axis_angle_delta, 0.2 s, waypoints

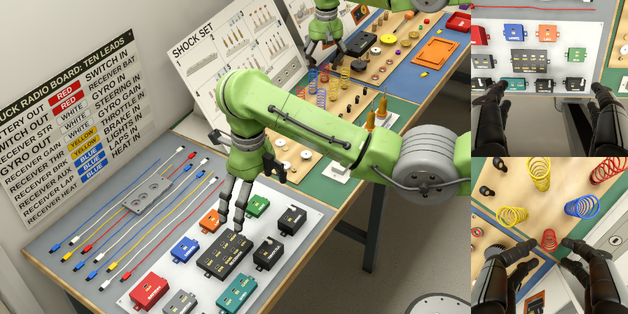R 668 -291 50, 0 1 -100, 77 64 1, 37, tips 19 -27 147, 18 27 147, -18 26 147, -18 -26 147. L 472 310 152, 0 0 -100, 0 -100 0, 126, tips 18 74 147, 18 -74 147, -18 -74 147, -18 74 147. Base. Camera 34 832 910, 49 -54 -69, -79 -61 -8

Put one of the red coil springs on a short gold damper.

right position: 0.0 0.0 -0.5; rotation: 0.11 -0.98 -0.17 0.2; gripper: 3.7; thumb: 0.0 0.0 0.0; index: 0.0 0.0 0.0; middle: 0.0 0.0 0.0; ring: 0.0 0.1 0.0
